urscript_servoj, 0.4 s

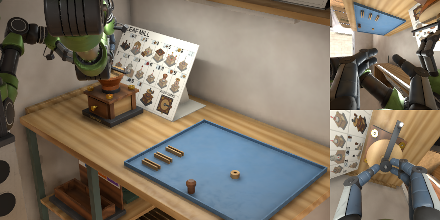R joints -48 46 68 -13 -78 -161, 557 270 236, -3 -2 -100, -88 -46 4, 22, tips 0 -20 146, 12 20 147, -12 19 147. L joints 42 -14 138 63 -80 -160, 416 231 292, 37 -83 -41, 92 38 6, 33, tips 0 26 146, 12 -25 146, -12 -25 146. Torso joints 713. Base. Camera -564 -1135 880, 64 64 -44, 70 -72 -3
servoj([-0.8326, 0.7949, 1.1915, -0.2190, -1.3600, -2.8175]) # right
rq_move(210) # right
set_thumb([0.000, -0.020, 0.146]) # right
set_index([0.012, 0.020, 0.147]) # right
set_middle([-0.012, 0.019, 0.147]) # right
servoj([0.7340, -0.2501, 2.4077, 1.1025, -1.4011, -2.7839]) # left
rq_move(188) # left
set_thumb([0.000, 0.026, 0.146]) # left
set_index([0.012, -0.025, 0.146]) # left
set_middle([-0.012, -0.025, 0.146]) # left
set_torso([0.713])
set_base([0.000, 0.000, 0.0000])

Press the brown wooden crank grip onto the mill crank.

servoj([-0.8687, 0.8443, 1.0967, -0.4787, -1.4732, -2.3713]) # right
rq_move(248) # right
set_thumb([0.000, -0.004, 0.139]) # right
set_index([0.012, 0.008, 0.143]) # right
set_middle([-0.012, 0.007, 0.143]) # right
rq_move(187) # left
set_thumb([0.000, 0.026, 0.145]) # left
set_base([0.000, 0.000, -0.0001])
